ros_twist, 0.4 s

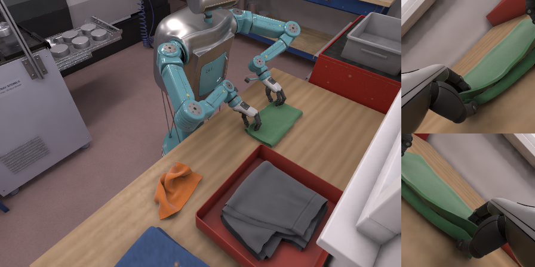R 466 -88 20, 30 3 -95, 95 9 30, 21, tips 16 31 123, 21 66 125, 4 69 125. L 464 131 20, 31 -3 -95, -95 7 -31, 11, tips 17 -39 121, 21 -61 123, 4 -70 124. Base. Camera 817 -874 867, -44 51 -74, 76 65 0

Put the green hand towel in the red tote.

right_twist: {linear: {x: 0.006, y: 0.000, z: -0.001}, angular: {x: 0.02, y: -0.19, z: 0.00}}
right_gripper: {position: 0.023}
right_thumb: {thumb_x: 0.000, thumb_y: 0.008, thumb_z: -0.003}
right_index: {index_x: 0.000, index_y: -0.004, index_z: -0.001}
right_middle: {middle_x: 0.000, middle_y: -0.004, middle_z: 0.002}
left_twist: {linear: {x: 0.005, y: -0.001, z: -0.001}, angular: {x: -0.01, y: -0.19, z: 0.00}}
left_gripper: {position: 0.000}
left_thumb: {thumb_x: 0.001, thumb_y: -0.019, thumb_z: -0.006}
left_index: {index_x: -0.002, index_y: 0.018, index_z: -0.003}
left_middle: {middle_x: 0.000, middle_y: 0.014, middle_z: -0.002}
cmd_vel: {linear: {x: 0.000, y: 0.000}, angular: {z: 0.000}}
